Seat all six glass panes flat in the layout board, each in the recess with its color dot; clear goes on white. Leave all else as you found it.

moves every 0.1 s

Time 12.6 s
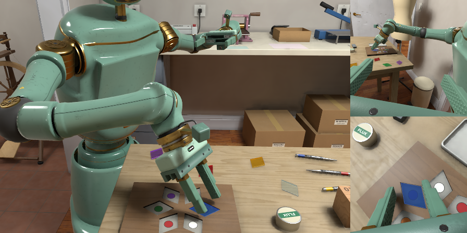C525 R519595360545582466438501421046e422561384 L533550517451507413414511550110e524569623

R529481512499501499503
R539484515498501498500
R545488518
R548493520499501498500e545489514
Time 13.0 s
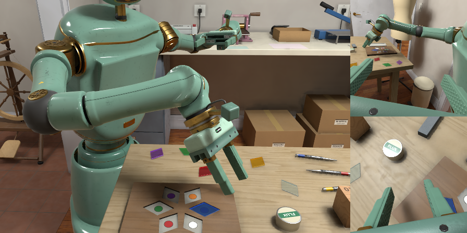C525 R534589366546581464437501422049e438558387 L533550517451507413414511550110e524569623

R548497520499501498505e545486517
R547501520498501498500e543487520
R546505519498501498500e542492524
R541510517498501498500e538498525
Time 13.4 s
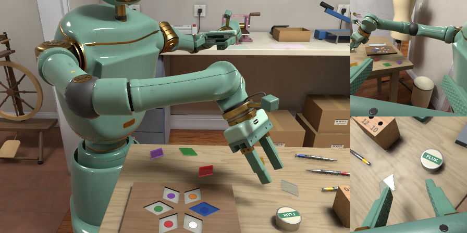C525 R555589375547579461436500423054e457553396 L533550517451507413414511550110e524570623

R533513514499501498500e530500523
R521513509499501498500e519502516
R511511505
R504508502
